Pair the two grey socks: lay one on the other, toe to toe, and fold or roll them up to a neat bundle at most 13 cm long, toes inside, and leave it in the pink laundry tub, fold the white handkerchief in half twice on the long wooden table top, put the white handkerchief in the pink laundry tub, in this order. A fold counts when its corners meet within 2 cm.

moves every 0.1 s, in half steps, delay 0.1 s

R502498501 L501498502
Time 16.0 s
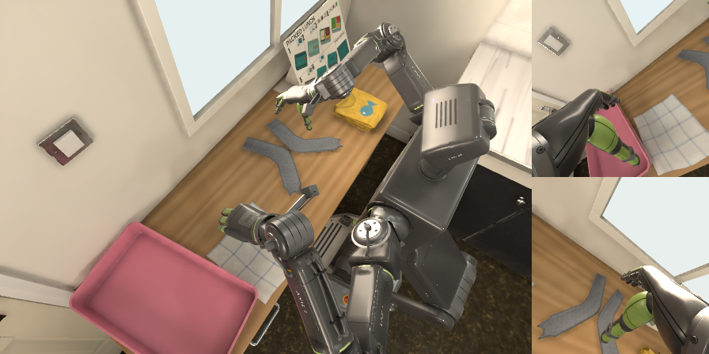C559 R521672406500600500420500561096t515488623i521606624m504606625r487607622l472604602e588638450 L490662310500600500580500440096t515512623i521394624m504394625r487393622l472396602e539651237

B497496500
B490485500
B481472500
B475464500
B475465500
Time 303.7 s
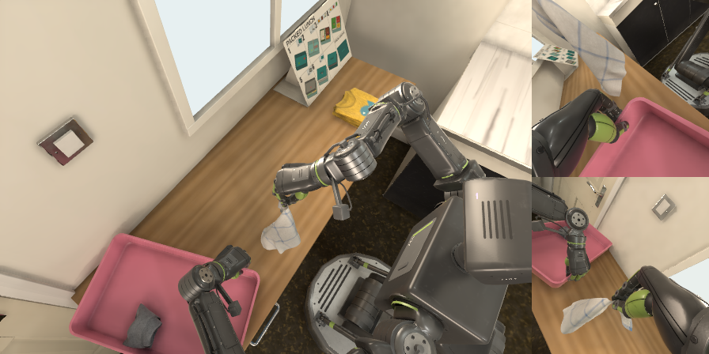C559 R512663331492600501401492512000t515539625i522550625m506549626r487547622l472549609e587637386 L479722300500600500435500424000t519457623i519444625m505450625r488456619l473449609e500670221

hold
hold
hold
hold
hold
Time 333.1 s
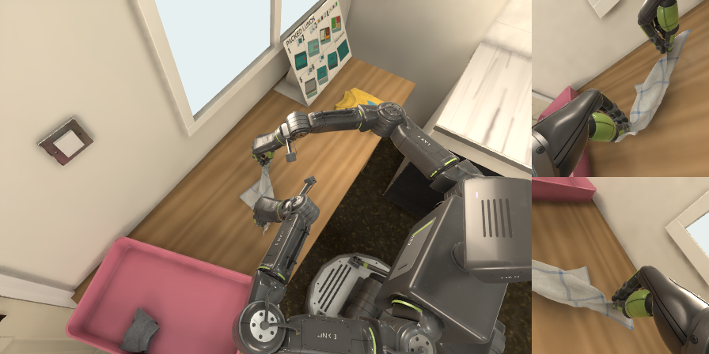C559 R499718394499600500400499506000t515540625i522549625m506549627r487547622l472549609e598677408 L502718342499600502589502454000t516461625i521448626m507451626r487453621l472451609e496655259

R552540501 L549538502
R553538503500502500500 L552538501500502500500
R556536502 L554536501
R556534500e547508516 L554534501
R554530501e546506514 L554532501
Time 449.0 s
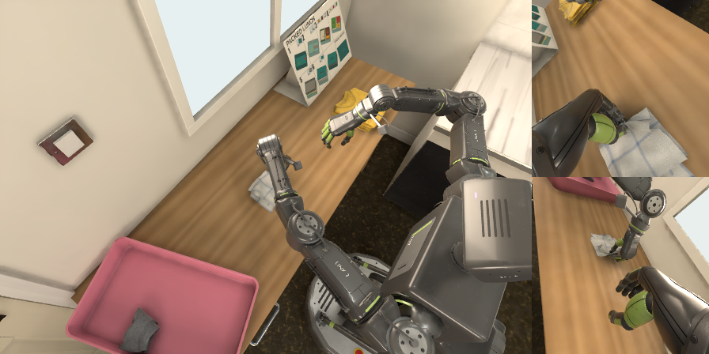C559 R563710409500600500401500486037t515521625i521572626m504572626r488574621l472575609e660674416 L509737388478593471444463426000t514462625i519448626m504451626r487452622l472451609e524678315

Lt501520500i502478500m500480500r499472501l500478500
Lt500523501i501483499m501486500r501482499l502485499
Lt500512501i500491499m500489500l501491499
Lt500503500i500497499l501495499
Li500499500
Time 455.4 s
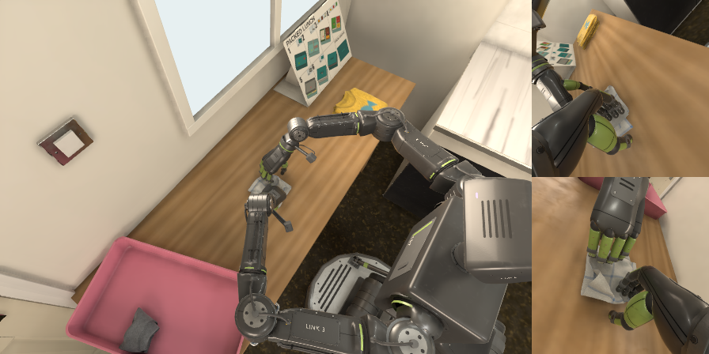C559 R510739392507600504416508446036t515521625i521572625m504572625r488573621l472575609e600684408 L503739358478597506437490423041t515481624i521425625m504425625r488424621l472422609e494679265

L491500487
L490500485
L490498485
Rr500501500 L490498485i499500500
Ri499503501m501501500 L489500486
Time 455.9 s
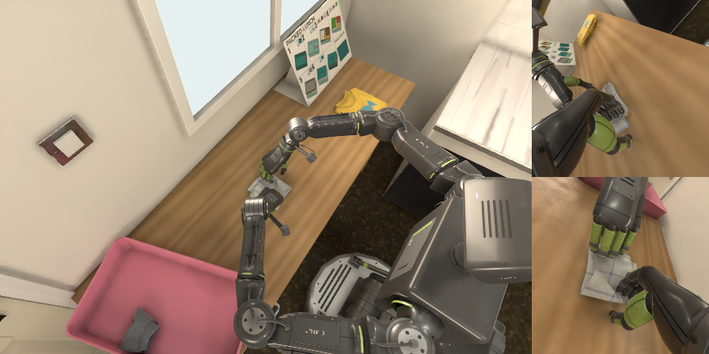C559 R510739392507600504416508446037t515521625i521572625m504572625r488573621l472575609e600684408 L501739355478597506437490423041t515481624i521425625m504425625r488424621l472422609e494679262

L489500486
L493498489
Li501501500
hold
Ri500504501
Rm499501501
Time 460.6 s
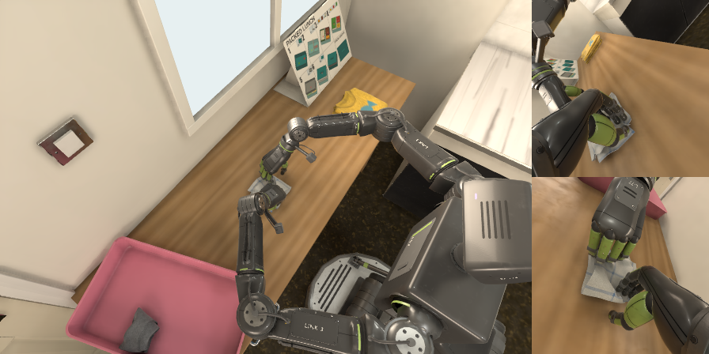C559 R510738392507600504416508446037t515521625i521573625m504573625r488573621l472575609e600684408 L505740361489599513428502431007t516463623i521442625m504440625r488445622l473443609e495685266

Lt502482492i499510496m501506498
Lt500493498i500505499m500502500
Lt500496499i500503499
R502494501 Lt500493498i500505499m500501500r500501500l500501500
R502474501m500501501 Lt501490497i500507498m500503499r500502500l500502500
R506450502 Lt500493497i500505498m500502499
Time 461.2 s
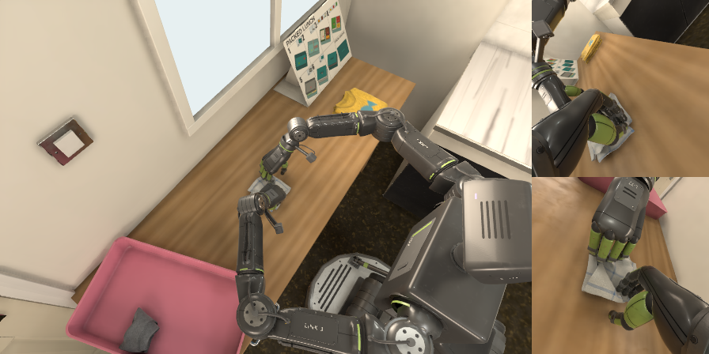C559 R510738392507600504416508446038t515521625i521573626m504573625r488573621l472575609e600684408 L505740361489599513428502431000t516458622i521444624m504444624r488446622l473444609e495685266

R513430506i500499500m500499500 Lt501489496i499507498m500503499
R526434518500502500500 Lt501487495i499509497m501504499r500501500
R542454533499506502500 Lt501484493i499511496m501504498
R556472544499506502500i500499500e559488526 L502498499t502481491i499512495m500505498l500501500
R562482550498506501500e564490525 L502492501t502478490i499514495m500505498r500501500
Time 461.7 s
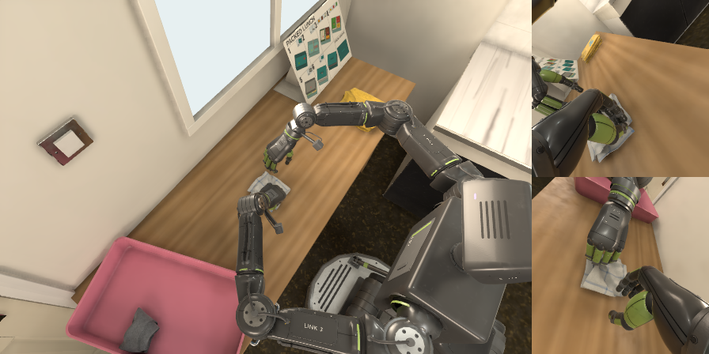C559 R515724396507600504415508448037t515521625i521573626m504573626r488573621l472575609e605678412 L505740361490599514428502431000t516458622i521444625m504445624r488448622l472445609e495685266

R562484550497506503500 L500486500t502481492i500512495
R563486548499506504500 L501478498t501489496i500509497m500502499l500501500
R563488548499506502500 L501472496t501493498i500508498m500501500r500501500
R563486548499506502500 L501466498
R562486550498506501500 L502472499t500492497l500501500
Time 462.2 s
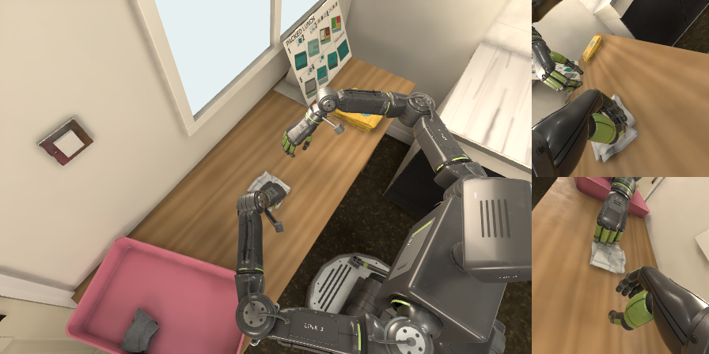C559 R532720410504600503412505453037t515521625i521573626m504573626r488573621l472575609e624677418 L505736361489599513428502431000t516458623i521444625m504446624r488449622l472447609e495683266

R562486550498506501500 L502486499t500491497m500503499r500501500
R561488547499506502500e555496504 Li500508497
R561486547499506502500e554492501
R558486544499506502500 Ll500501500
R553488541498504501500 Lt500490496
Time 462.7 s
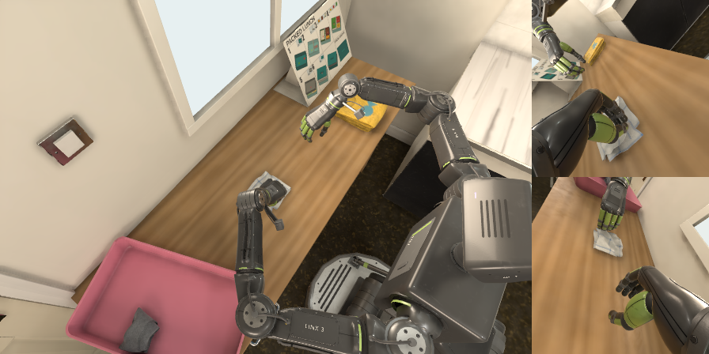C559 R549717424502600501409502458037t515521625i521573626m504573626r488573621l472575609e640677419 L505733361489599513428502430000t516458623i521444626m504446625r488450622l472448609e495682266

R544490534498504501500
R534492525
R523494515500502500500
hold
hold
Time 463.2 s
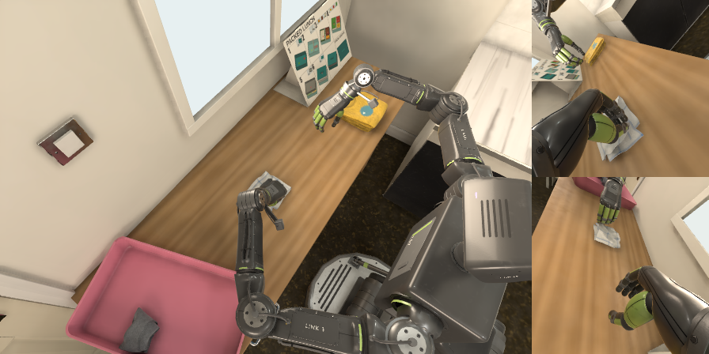C559 R559715433500600499408500461037t515521625i521573626m504573626r488573621l472575609e649677418 L505733361489599513428502430000t516458623i521445625m504447624r488450622l472449609e495682266

hold
hold
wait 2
L499496496
hold
hold
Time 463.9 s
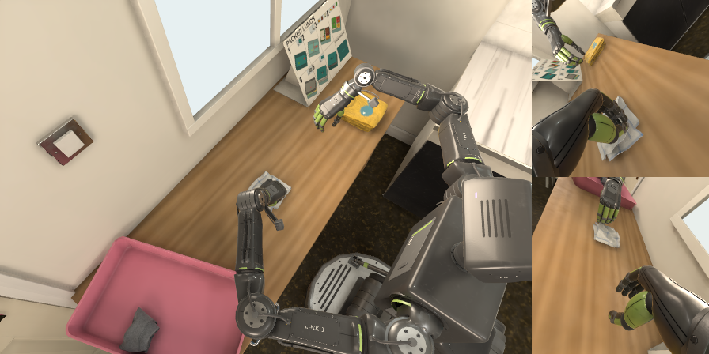C559 R560715433500600499408500461037t515521625i521573626m504573626r488573621l472575609e649677418 L505733361489599513428502430000t516458623i521445625m504447624r488450622l472449609e495682266

hold
hold
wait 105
L504482501500496500500
L508462507497492497500
L512448510495492496500
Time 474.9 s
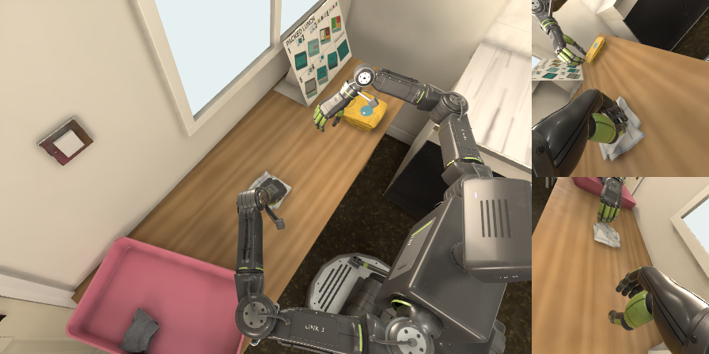C559 R559715433500600499408500461037t515521625i521573626m504573626r488573621l472575609e649677418 L505730361489599513430502429000t515458623i521445625m504447624r488450622l472449609e495681265

L509444511495490496500
L509442511495488494500e504460514
L510442509493490494500e506462516
R501496498 L507442504493490496500e506470516
L503440503495488496500e505468510
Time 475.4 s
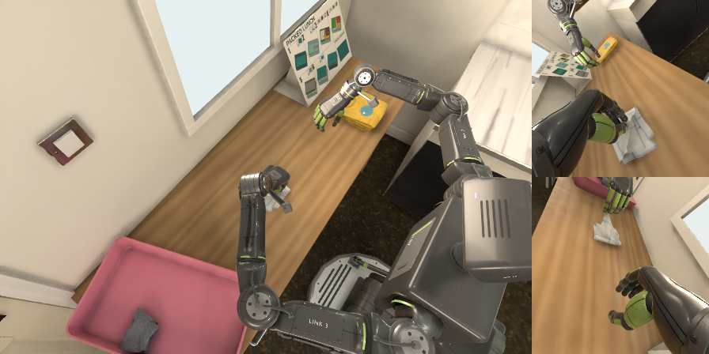C559 R560715433500600499408500461037t515521625i521573626m504573626r488573621l472575609e649677418 L508715365493600506437501422000t515457623i521445625m504447624r488450622l472449609e495672270

L502442499497486495500e505466506
L499440496497486495500t502491497
L495442490497486497500
L495440490499484498500
L493442488499484496500
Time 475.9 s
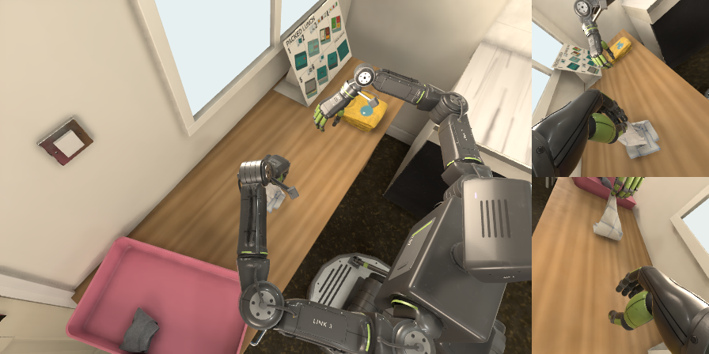C559 R560715433500600499408500461037t515521625i521573626m504573626r488573621l472575609e649677418 L507699364496600503448500415000t514457623i522445625m504448624r488450622l472449609e497663270

L493444488497486495500
L493446488497486497500
L495450490499486498500r500501500e507466498
L495458490499490498500
L495468490499492498500
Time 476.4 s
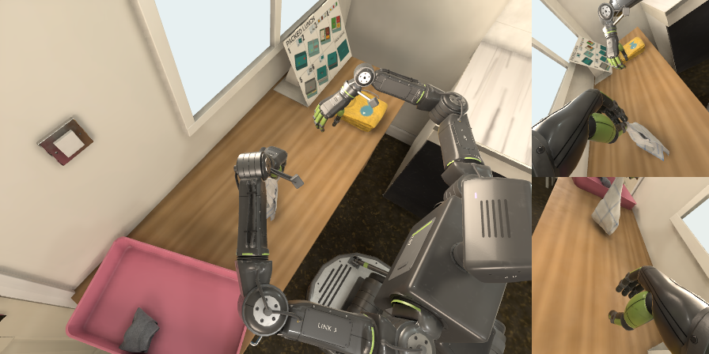C559 R560715433500600499408500461037t515521625i521573626m504573626r488573621l472575609e649677418 L506685362500600501460501408000t514457623i522445625m504448624r488451622l472449609e498655268

L498482493
hold
hold
hold
hold
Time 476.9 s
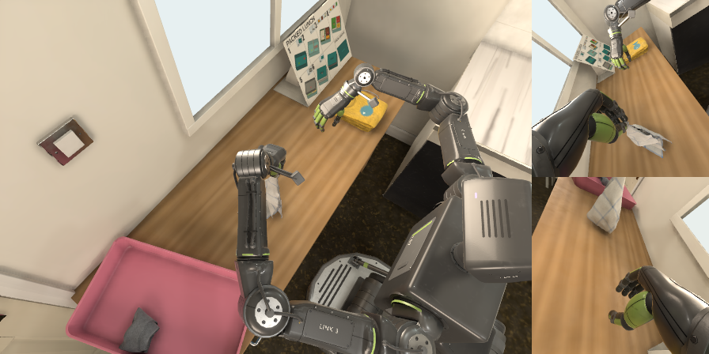C559 R560715433500600499408500461037t515521625i521573626m504573626r488573621l472575609e649677418 L505682361501600500463500407000t514457623i522445625m504448624r488451622l472449609e498653267

hold
hold
hold
hold
hold
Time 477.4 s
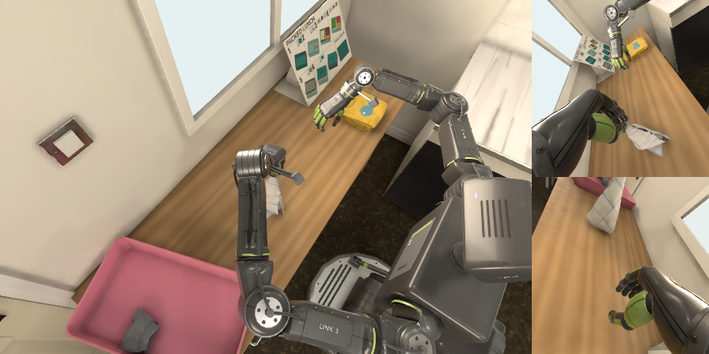C559 R560715433500600499408500461037t515521625i521573626m504573626r488573621l472575609e649677418 L505682361500600500463500407000t514457623i522445625m504448624r488451622l472449609e498653267

hold
hold
hold
hold
hold
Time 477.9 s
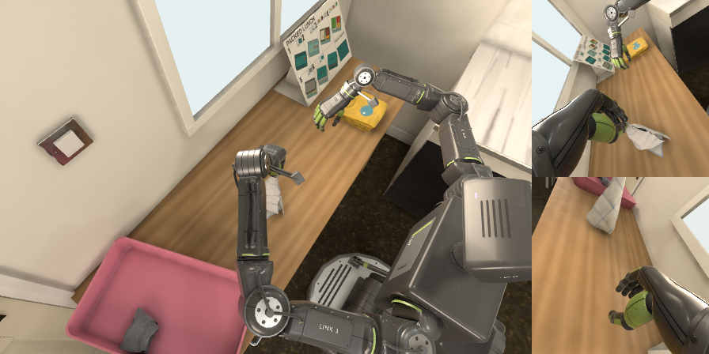C559 R560715433500600499408500461037t515521625i521573626m504573626r488573621l472575609e649677418 L505682361500600500463500407000t514457623i522445625m504448624r488451622l472449609e498653267

hold
hold
hold
hold
hold
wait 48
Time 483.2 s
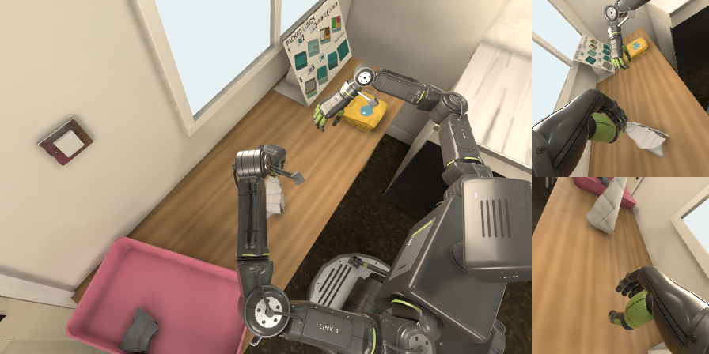C559 R560715433500600499408500461037t515521625i521573626m504573626r488573621l472575609e649677418 L505682361500600500463500407000t514456623i522445625m504448624r488451622l472449609e498653267

hold
hold
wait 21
R502482486498502506500 L500480500500498500500
R506466473496504513500 L501458504
R509454463495506517500 L504438507500496500500
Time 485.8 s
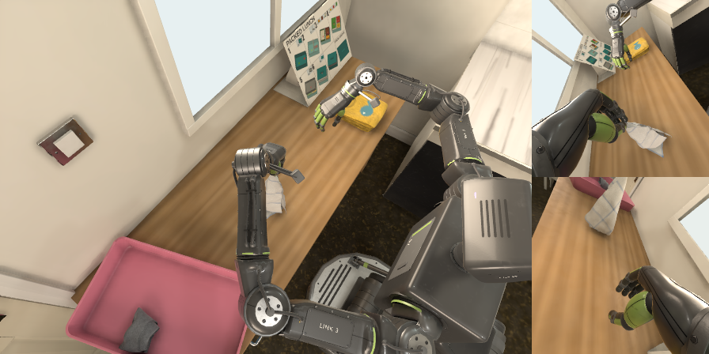C559 R560713431497600498408497462037t515521625i521573626m504573626r488573621l472575609e650677418 L505680362501600500464500407000t514456623i521446625m504447624r488451622l472449609e499653268

R510448459494508519500 L506428508499494502500
R510448459492508521500 L503424509499494502500
R509454461492506519500 L503424509500494500500e528458527
R505462468494504515500 L503428509e530460526
R503470476497504512500 L502436507502496501500e528466527
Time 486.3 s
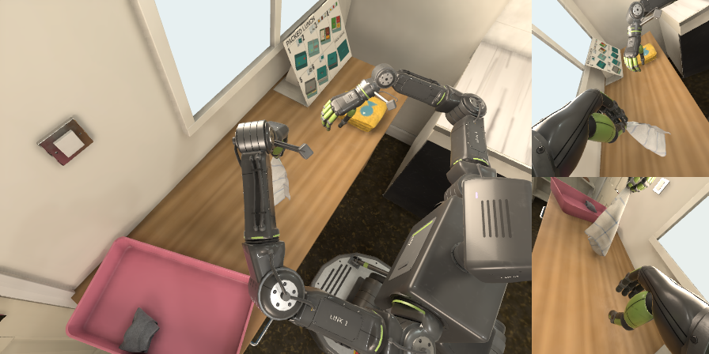C559 R561700421480598493408479469037t515521625i521573626m504573626r488573621l472575609e661676416 L506660365500600500468500405000t514456623i521446625m504447624r488451622l472449609e504643275

R502484486498502506500 L501448504500496500500e524476524
L501460502500496500500e521480521
L501478502
L501492498
hold
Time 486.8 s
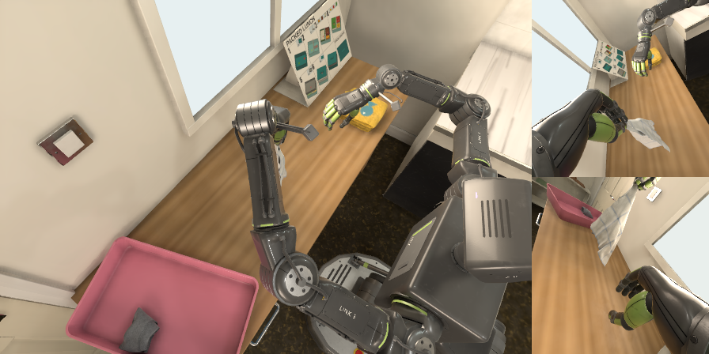C559 R562698419476597492408475470037t515521625i521573626m504573626r488573621l472575609e664676415 L506650367500600500471500404000t514456623i521446625m504447624r488451622l472449609e510637280

hold
hold
hold
hold
hold
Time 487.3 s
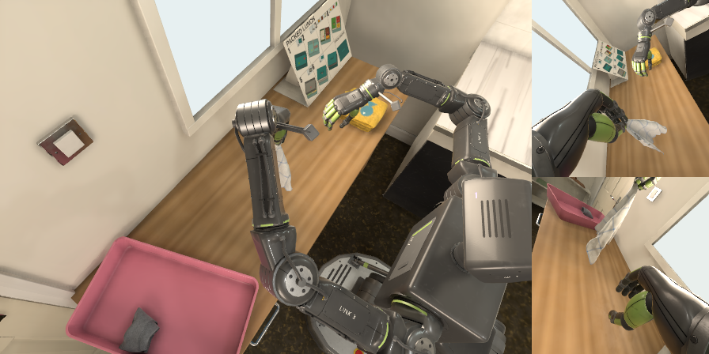C559 R562698419476597492408475470037t515521625i521573626m504573626r488573621l472575609e664676415 L506650367500600500471500404000t514456623i521446625m504447624r488451622l472449609e510637280

hold
hold
hold
hold
hold
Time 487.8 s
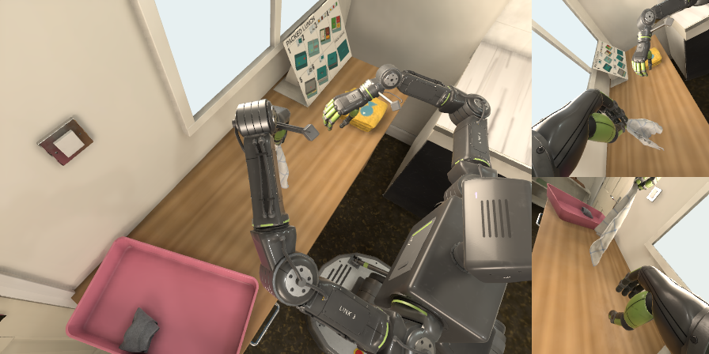C559 R562698419476597492408475470037t515521625i521573626m504573626r488573621l472575609e664676415 L506650367500600500471500404000t514456622i521446625m504447624r488451622l472449609e510637280

hold
hold
hold
hold
hold
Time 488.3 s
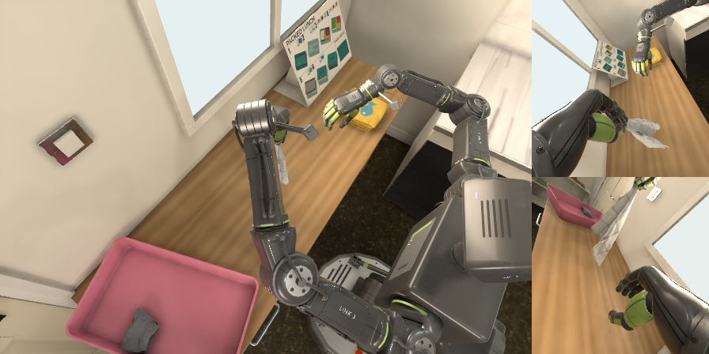C559 R562698419476597492408475470037t515521625i521573626m504573626r488573621l472575609e664676415 L506650367500600500471500404000t514456622i521446625m504447624r488451622l472449609e510637280

hold
hold
hold
hold
hold
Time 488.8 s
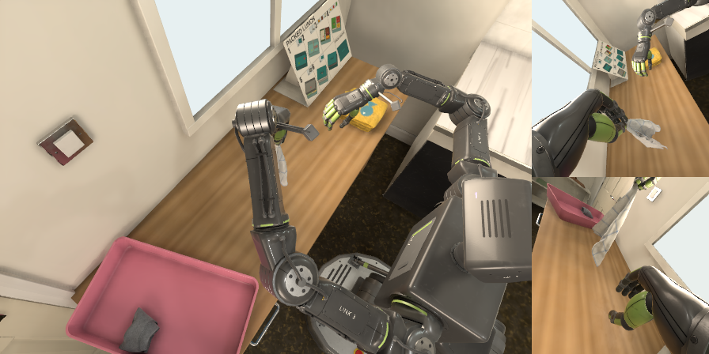C559 R562698419476597492408475470037t515521625i521573626m504573626r488573621l472575609e664676415 L506650367500600500471500404000t514456622i521446625m504447624r488451622l472449609e510637280

hold
hold
hold
hold
hold
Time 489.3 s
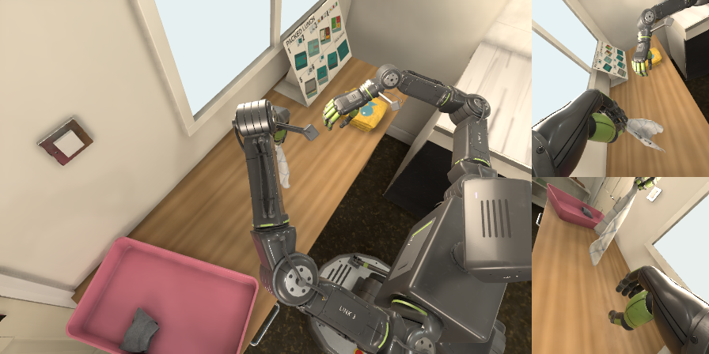C559 R562698419476597492408475470037t515521625i521573626m504573626r488573621l472575609e664676415 L506650367500600500471500404000t514456622i521446625m504447624r488451622l472449609e510637280

hold
hold
hold
hold
hold
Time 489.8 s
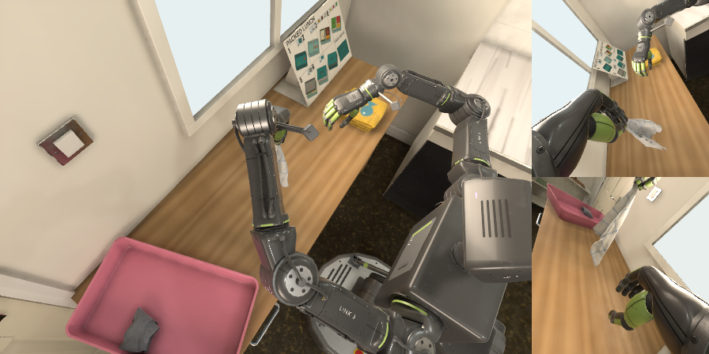C559 R562698419476597492408475470037t515521625i521573626m504573626r488573621l472575609e664676415 L506650367500600500471500404000t514456622i521446625m504447624r488451622l472449609e510637280

hold
hold
hold
hold
hold
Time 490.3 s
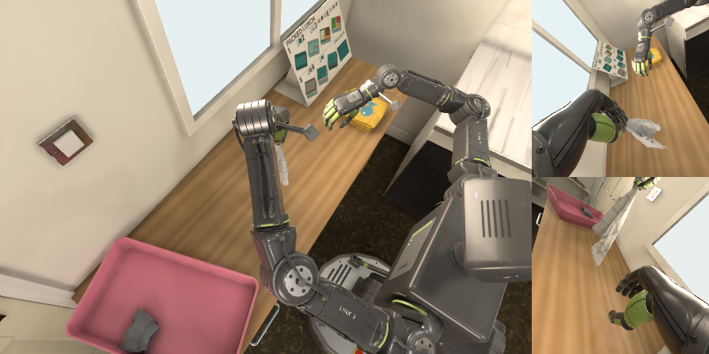C559 R562698419476597492408475470037t515521625i521573626m504573626r488573621l472575609e664676415 L506650367500600500471500404000t514456622i521446625m504447624r488451622l472449609e510637280

hold
hold
hold
hold
hold
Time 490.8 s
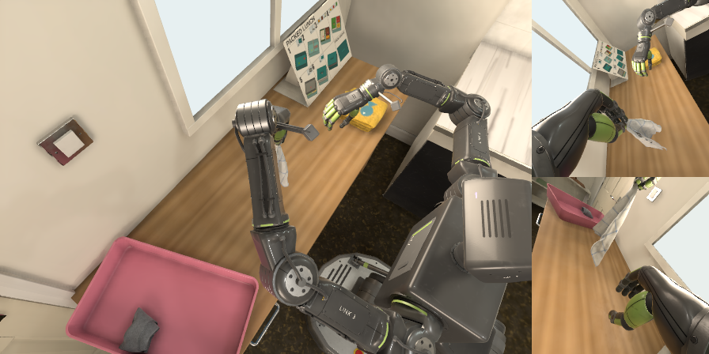C559 R562698419476597492408475470037t515521625i521573626m504573626r488573621l472575609e664676415 L506650367500600500471500404000t514456622i521446625m504447624r488451622l472449609e510637280

hold
hold
hold
hold
hold
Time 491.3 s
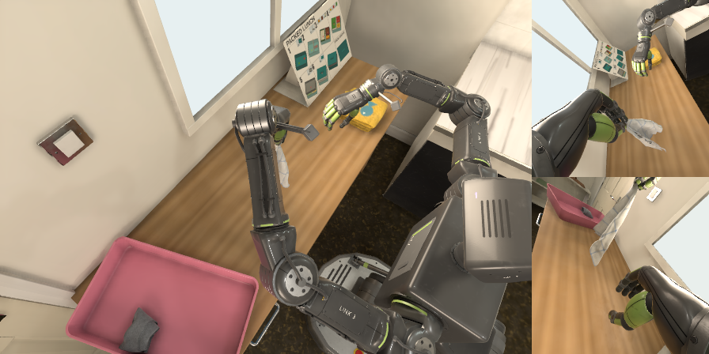C559 R562698419476597492408475470037t515521625i521573626m504573626r488573621l472575609e664676415 L506650367500600500471500404000t514456623i521446625m504447624r488451622l472449609e510637280

hold
R502498499 L503498497
R509502511501502496500 L515498498500494500500
R520508525502506492500 L532498499500486500500
R529514536503508488500 L548500500500480500500
R534518541504506487500 L558500501500474500500
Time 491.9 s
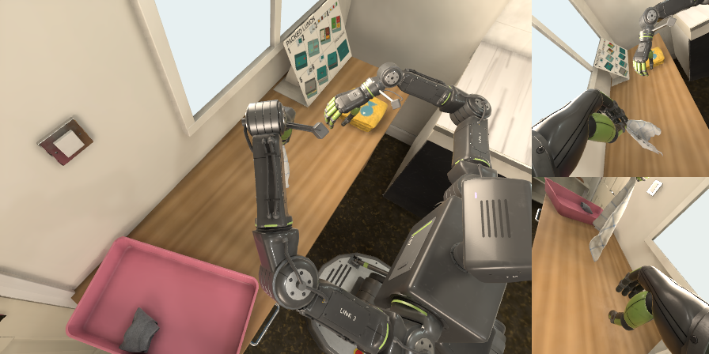C559 R565699423480598494406479472037t515521625i521573626m504573626r488573621l472575609e665676414 L511650367500600500478500402000t514456622i521446625m504447624r488451622l472449609e510636278

R532518541504506487500 L560498503500472500500
R529516538504506487500e503494497 L560500503500474500500t503491497i499507498
R524514530503506488500 L560500501500474500500t502493498
R518508522502504492500 L560500501500472500500e528464496
R510504509501502496500 L562500502500472500500t502492497m500502499l500501500e535462502
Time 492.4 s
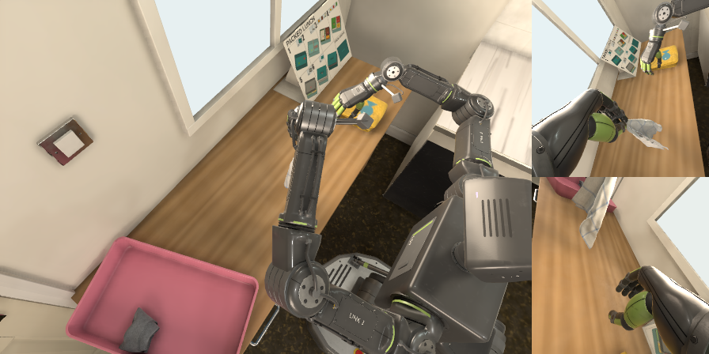C559 R573705434491600497403490477037t515521625i521573626m504573626r488573621l472575609e666675414 L527650369500600500503500400000t514456623i521446625m504447624r488451622l472449609e513629275

R504498501 L562498502500474500500r500501500e538464507
L560498503500474500500
L560500503498472499500
L560500501498472499500
L560500501500474500500
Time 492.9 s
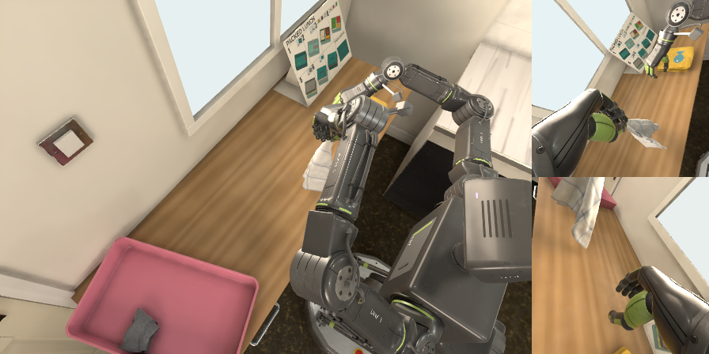C559 R574705435492600497403491478037t515521625i521573626m504573626r488573621l472575609e666676414 L544651371500600500529500404000t514455623i521446625m504448624r488452622l472450609e523619276

L554500501500476500500
L546500501500480500500
L534500499500486500500
L523500499500490500500
L511498497500494500500
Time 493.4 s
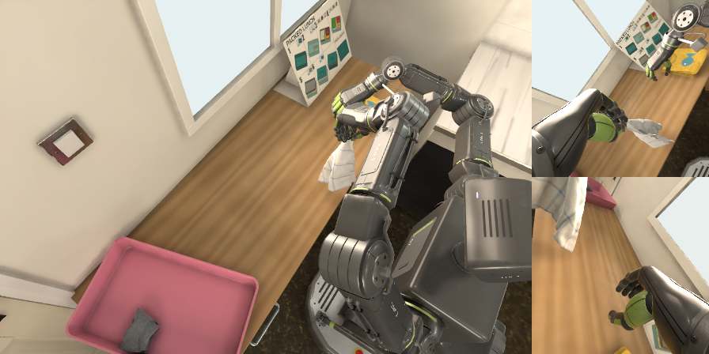C559 R574705435492600497403491478037t515521625i521573626m504573626r488573621l472575609e666676414 L556651372500600500546500411000t514455623i521446625m504448624r488452622l472450609e534613280

L501498496
L487504496
L473512494e488504492
L457520491e477508487
L445524490e469514485
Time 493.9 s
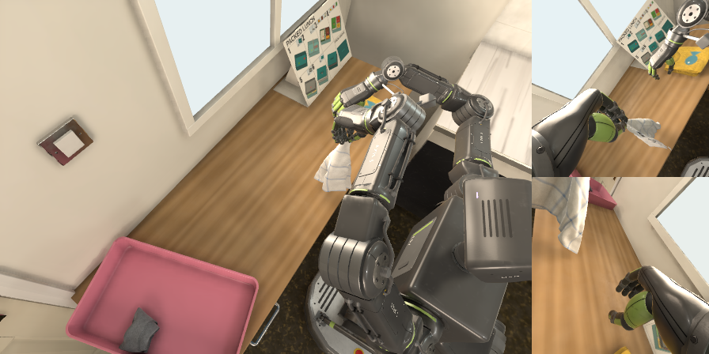C559 R574705435492600498403491478037t515521625i521573626m504573626r488573621l472575609e666676414 L553653372500600500547500412000t514455623i521446625m504448624r488452622l472450609e534613280

L440528491e465518485
L440530491e465518485
L445530490
R501498498 L445532490
L445534490
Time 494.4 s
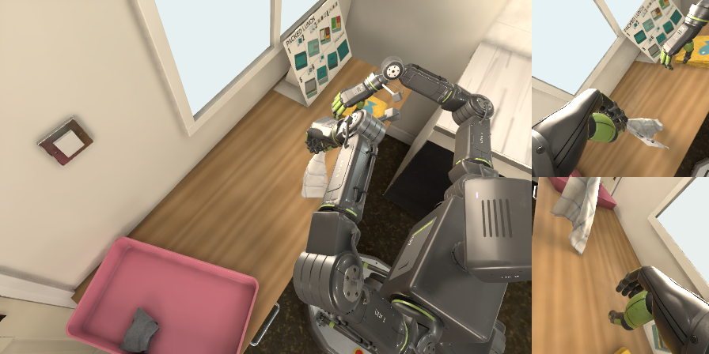C559 R574705435492600498403491478037t515521625i521573626m504573626r488573621l472575609e666675414 L537662369500600500547500412000t514455623i521446625m504448624r488452622l472450609e524618275

L445536490
L446536492
L446536492502500501500
L447536490e477520487
L447538490e479520487
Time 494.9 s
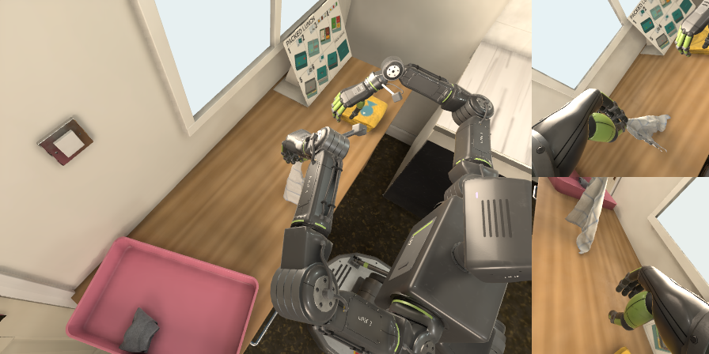C559 R574705435492600498403491478037t515521625i521573626m504573626r488573621l472575609e666676414 L522673367500600500547500412000t514455623i521446625m504448624r488452622l472450609e515625271

L447538490498500499500
L446538492
L448538493498498499500
L448538493
L448540493499500498500
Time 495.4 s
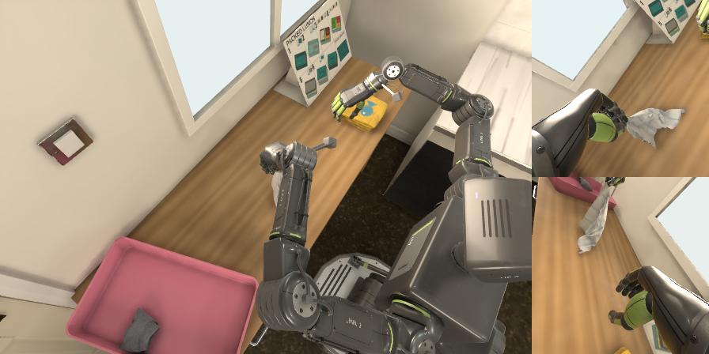C559 R574705435492600498403491478037t515521625i521573626m504573626r488573621l472575609e666676414 L507684365501600498547498412000t514455623i521446625m504448624r488452622l472450609e509632268

L448538493497500497500
L448540493
L450540493498500499500e487524502
L448540493498500499500
L448538493496500499500t503491496i499508497
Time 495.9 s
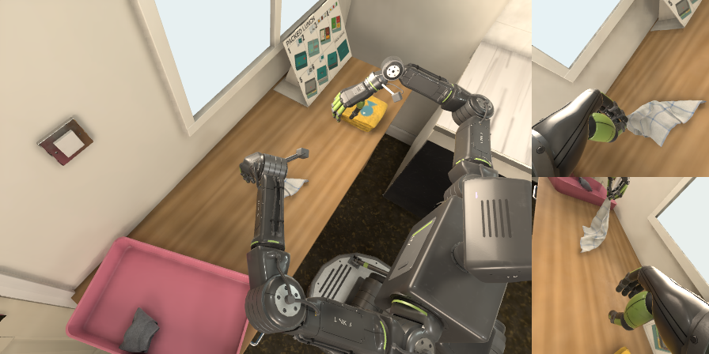C559 R574705435492600498403491478037t515521625i521573626m504573626r488573621l472575609e666676414 L493695364503600495547494412000t514455623i521446625m504448624r488452622l472450609e504640268

L448540493497500497500t502492497i499507497
L450542493497500497500t503491496i499508497
L452544494496500499500t503492497i499507497
L454546495494500498500t503490496i499509497m501503499
L456548495495500496500t503487495i499510496
